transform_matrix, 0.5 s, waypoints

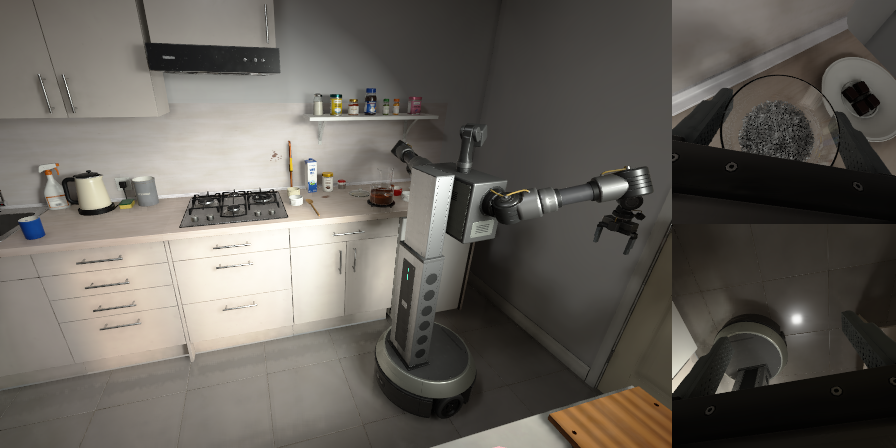R 564 -386 998, 0 0 -100, 0 -100 0, 110. L 445 927 993, 60 52 -62, 65 -76 0, 99. Base. Camera -975 -1138 1618, 32 86 -40, 94 -34 1
right matrix: 1.000 0.000 -0.001 0.564 0.000 -1.000 0.000 -0.386 -0.001 0.000 -1.000 0.998; gripper: 0.110
left matrix: 0.468 0.654 0.595 0.445 0.402 -0.757 0.515 0.927 0.787 -0.001 -0.617 0.993; gripper: 0.099
base: 0.000 0.000 0.000

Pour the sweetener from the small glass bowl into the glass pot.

right matrix: 1.000 0.000 -0.001 0.564 0.000 -1.000 0.000 -0.386 -0.001 0.000 -1.000 0.997
left matrix: 0.468 0.653 0.595 0.445 0.402 -0.757 0.515 0.926 0.787 -0.002 -0.617 1.011; gripper: 0.093
